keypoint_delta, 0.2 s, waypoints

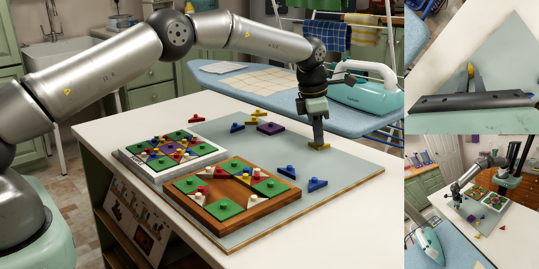R 269 433 927, 14 99 -2, -11 0 -99, 12. Base. Camera 473, -3 40 92, 100 7 0

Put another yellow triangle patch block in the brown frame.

R499494498499500490502500513 B500500500
